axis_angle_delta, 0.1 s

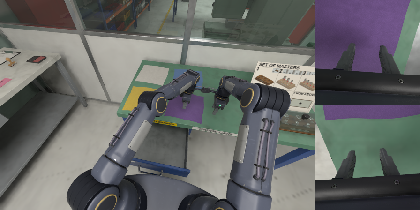R 622 -255 917, 0 0 -100, 100 -9 0, 44. L 638 -68 917, 0 0 -100, -100 9 0, 44. Base. Head 10 50. Camera 50 12 1586, 63 11 -77, 17 -98 0

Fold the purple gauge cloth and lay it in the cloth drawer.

right position: 0.0 -0.1 0.0; rotation: 0.74 -0.18 -0.65 0.1
left position: 0.0 -0.1 0.0; rotation: 0.84 -0.24 -0.48 0.1
base: 2.4 4.3 -0.1
